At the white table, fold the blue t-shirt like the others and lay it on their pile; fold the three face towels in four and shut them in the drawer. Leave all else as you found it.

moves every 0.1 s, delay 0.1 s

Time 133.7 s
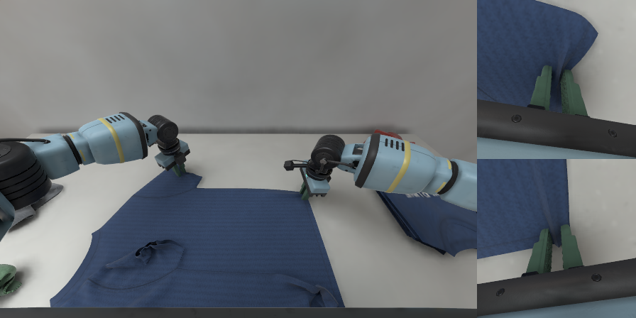C546 R559631328500600501499499600014e617559280 L441631352500600501554499584015e401555290 E500546

R500502495499500500493 L497501497499500500493
R500502495 L497502496
hold
hold
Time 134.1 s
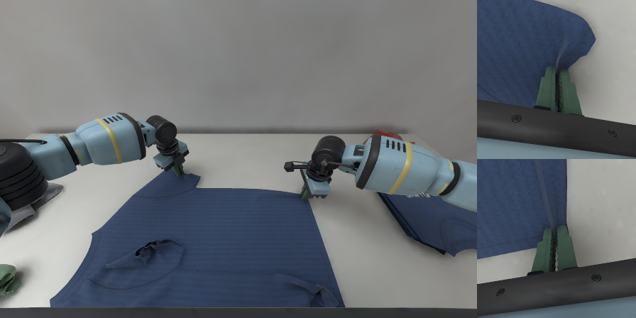C546 R559631327500600500499500600005e618559279 L441631351501600500554500584006e399555289 E500546

hold
hold
R500498498 L499496499500499501500e499494500
R500493497 L499490498e497491499
R500490497 L500486498500498500495e496491499
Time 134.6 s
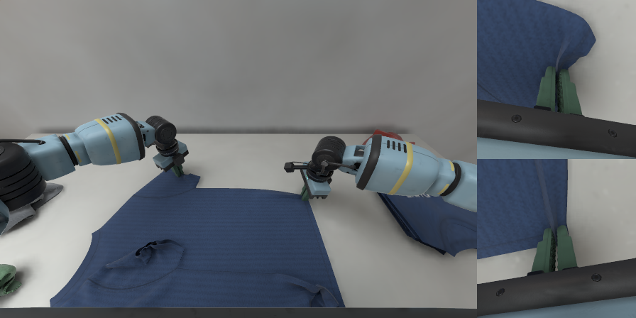C546 R559630326500600500499500600005e618559279 L440630351500600500553500585006e399554289 E500546

R500489498 L501485498
R500489498 L500486498500498500500
R500489499 L500486499
R500494499 L500491499
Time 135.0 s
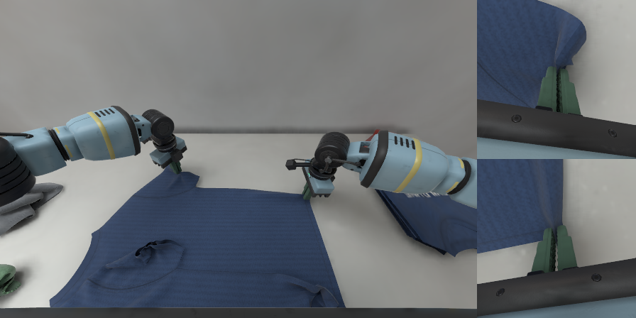C546 R559626325500600500499500600005e619557278 L440624350500600500551500586004e397551289 E500546

hold
hold
R500500500
hold
hold
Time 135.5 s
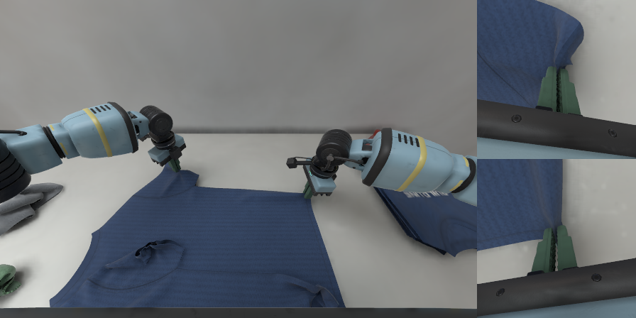C546 R559624325500600500499500600005e619557278 L440622350500600500551500586004e397550288 E500546

hold
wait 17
R500499499 L500494495500496500500
R500498497 L500488489500492500500
R500496496 L500483486500491500500
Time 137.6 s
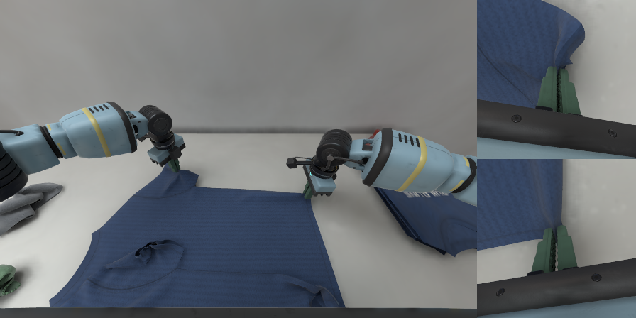C546 R559624325500600500499500600005e619557278 L440620348500600500547500588004e396549288 E500546

R501495495 L499482485499491500500
R501495495 L500481484499491499500
R500495494 L500480483500490499500
R500495493 L500480480500491500500e488485491
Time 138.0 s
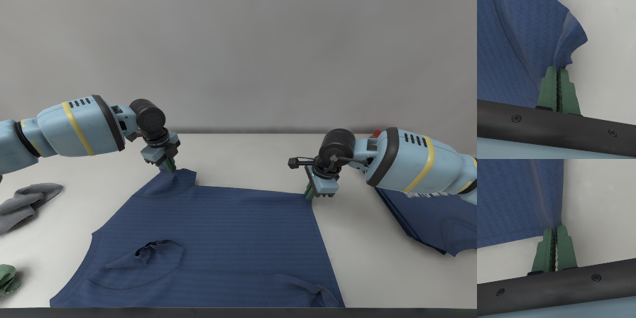C546 R559622323500600500499500600005e621556277 L440612341500600500535500594004e391546285 E500546

R500495492 L500481478499491500500e488486491
R501495492e504495497 L500481477499491500500
R500495491 L500483474499491500500
R500492492 L500481474500491500500
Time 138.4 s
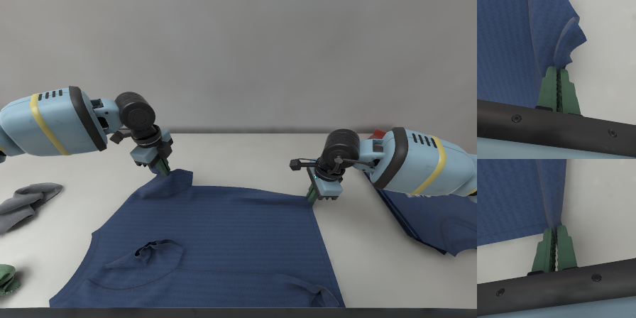C546 R560620319500600500499500600005e622555276 L440604332500600500522500598004e385540281 E500546

R500496489 L500484472499491500500
R500495490 L500484471500491500500
R500495490 L501486470500491500500
R500496490 L500487470499491500500
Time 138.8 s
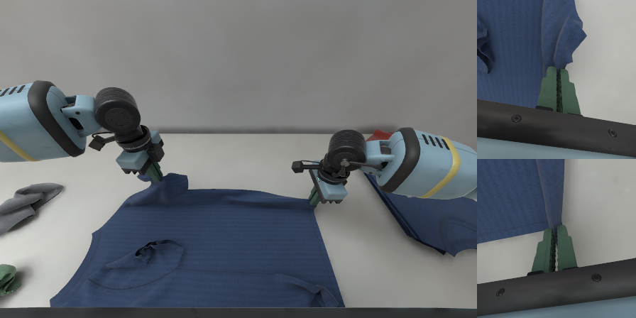C546 R559617315500600500499500600005e624553274 L441596318500600501507499600004e378537274 E500546

R500497490 L500489472499491500500
R500498493 L500494482
hold
hold
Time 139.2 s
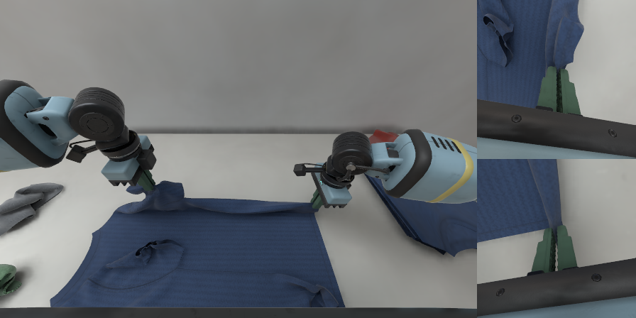C546 R559616312500600500499500600005e625553273 L441593310500600501499499600004e375536271 E500546

L500500501
L500500500500499500500
R500500501 L500499501
R501500502 L501500502 B498501500
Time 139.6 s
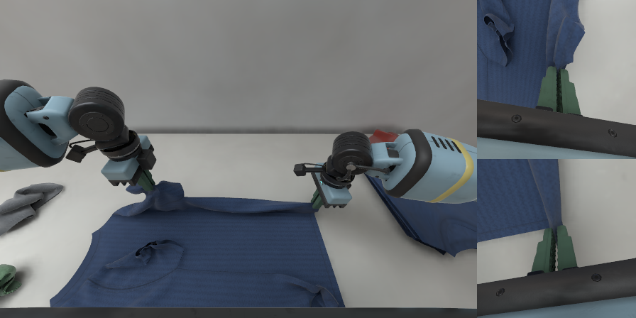C546 R559616312500600500499500600005e625553273 L441593310500600500499500600004e375536270 E500546

R501500503 L501500503 B497501500
R501499504 L501500504 B495501500
R501500505 L502500506 B494501500
R502500507 L502500507 B493502500
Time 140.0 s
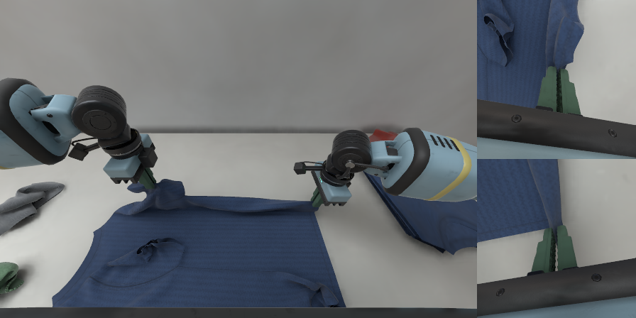C546 R560616313500600500499500600005e625553273 L441593312500600500499500600004e376536271 E500546

R502500508 L502500508 B492502500
R502500510 L502500510 B490503500
R503500511 L503500511 B489503501
R503500512 L504499511e508496507 B488503501
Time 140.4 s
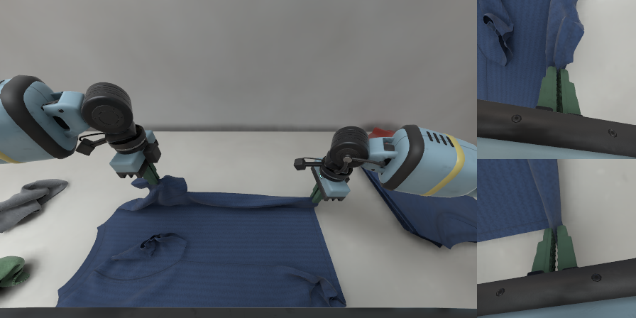C546 R561617317500600500499500600005e625553274 L442593316500600500499500600004e378536274 E500546

R504500513 L504500513 B487503500
R504500514 L504500515 B486504500
R504500514 L504500514 B485504500
R504499515 L504499515 B484504501
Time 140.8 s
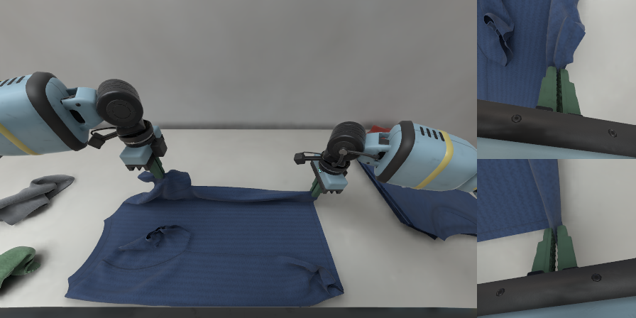C546 R562617323500600500499500600005e623553276 L444594322500600500499500600004e381536277 E500546

R504499515 L504500515 B484504501
R504500516 L504500516 B484504500
R504500517 L505500517 B484504500
R504500516 L505500516 B484504500
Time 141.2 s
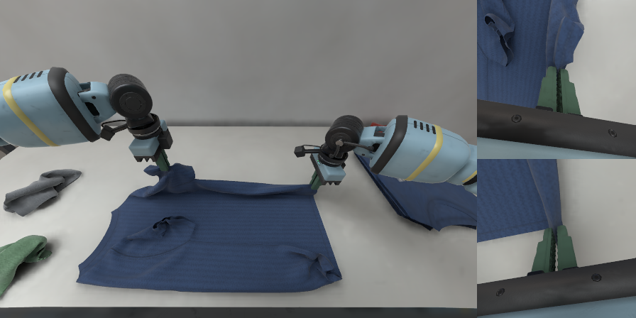C546 R564617330500600500499500600005e621553278 L445594329500600500499500600004e385536281 E500546

R505500516 L504500516 B484504501
R505500516 L504500516 B484504500
R504500515 L504499515e510498507 B484504500
R504500515e495498506 L505499515e512497506 B485504500
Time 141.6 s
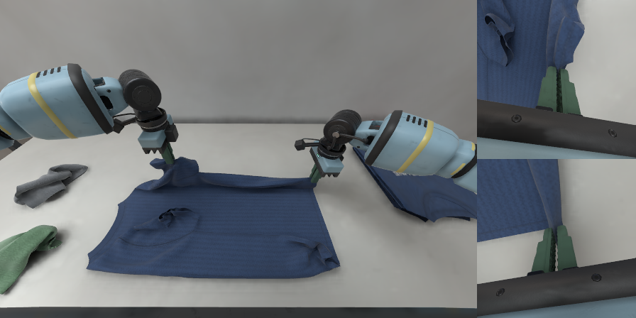C546 R566617337500600500499500600005e618553281 L447594336500600500499500600004e390536285 E500546

R504500514 L504500514e510498506 B485504501
R503498514 L504498514 B486504501
R503502512 L503501513 B487504500
R503501512 L503500512 B488503500
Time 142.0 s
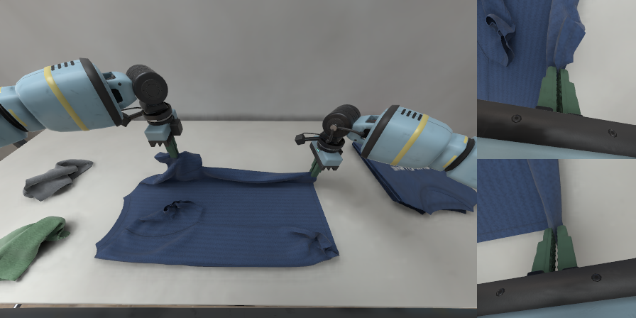C546 R568616342500600500499500600005e616552283 L449593342500600500499500600004e395535287 E500546

R503500511 L503500511 B489502500
R503500509501500500500 L503500509 B491502501
R503500508 L503500508 B492502500
R501500507 L501501507 B493502500
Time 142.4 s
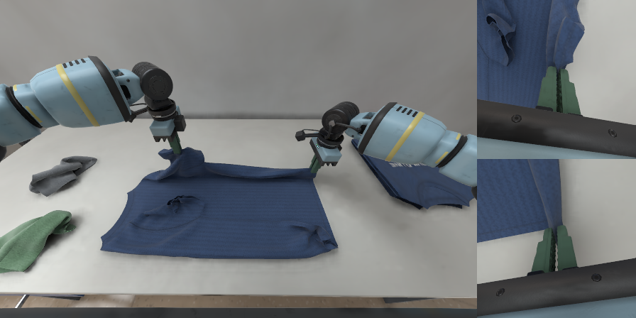C546 R569616347500600500499500600005e613553284 L450593346500600500499500600004e398536289 E500546

R501500505 L501501505 B495502500
R501500503 L501500504 B496501500
R501500503 L501500503
hold
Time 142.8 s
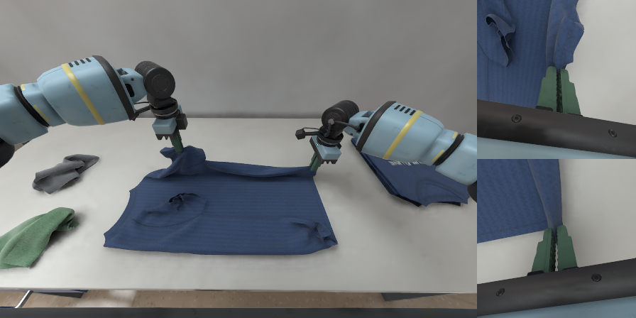C546 R570616349500600500499500600005e612553285 L451593348500600500499500600004e401536290 E500546

hold
hold
hold
hold
hold
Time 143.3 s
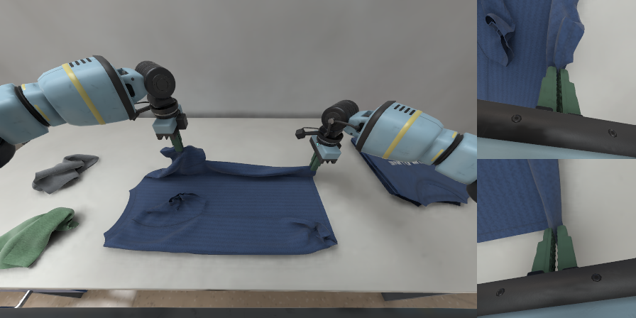C546 R570616349500600500499500600005e612553285 L451593348500600500499500600004e401536290 E500546

R500503496 L500509489500497500500
R501506492 L501517477500494500500
R501507490 L501519471500493499500
R500506490 L501516472500492499500
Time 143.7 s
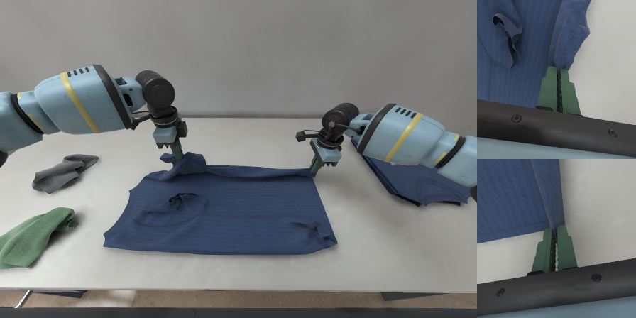C546 R570618347500600500499500600005e613553284 L451598342500600500493500600004e397537288 E500546

R500506491 L500517473499492500500
R500507492 L501518475499492500500e489503493
R500507493 L501518476500492500500
R500506493 L500518477500492500500
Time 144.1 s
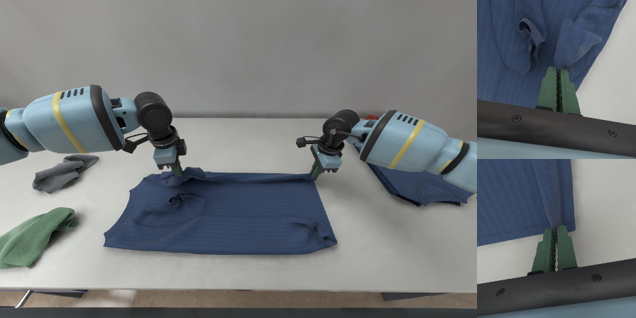C546 R570621343500600501499499600005e615554282 L452605330500600500482500598004e391540285 E500546

R500506493499501500500 L500519479499492500500
R500506494 L500520481499492500500
R500506496 L500519484500493500500
R500505496 L501519485500493500500
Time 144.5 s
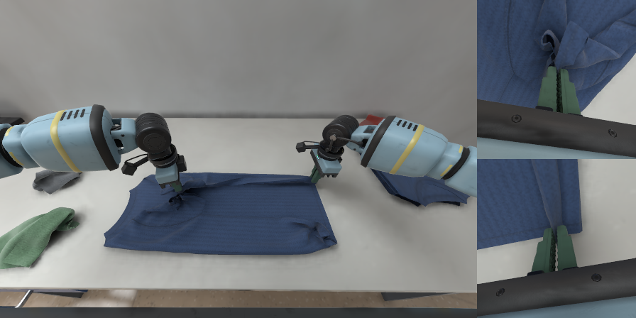C546 R570624340500600500500500600005e617556281 L452614322500600500470500596004e388543283 E500546

R500505497 L501519488500492500500
R500504497 L500519490500492500500
R500504498 L500517492500492499500
R500503499 L500515494500492499500
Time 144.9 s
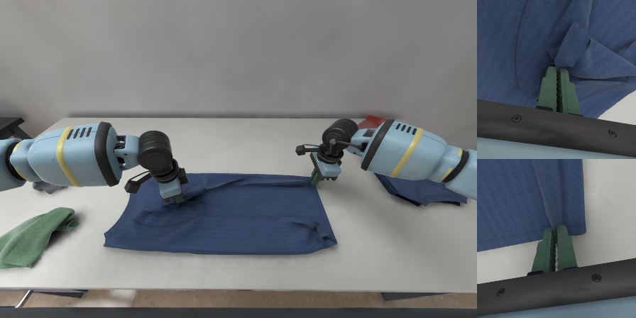C546 R570625339500600500500500600005e617556280 L452622317500600500460500592004e386548281 E500546

L501512497500492500500
R500501501 L501508499500493500500
L501504500500495500500
hold
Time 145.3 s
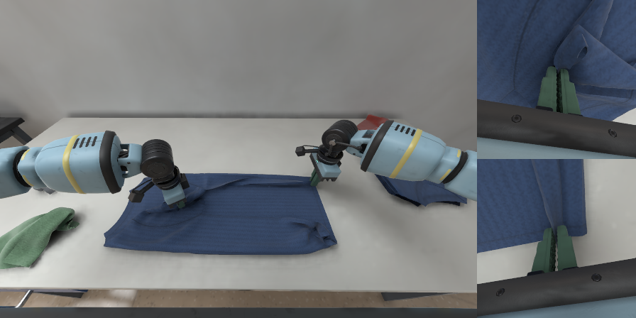C546 R570626339500600500500500600005e617557280 L452626315500600500450500587004e386551281 E500546

hold
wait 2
R500500500505500500500 L500500500504500503500e502495502
R500501499510500500500 L500501500508500505500
R501502498512500500500 L501501498510500506500
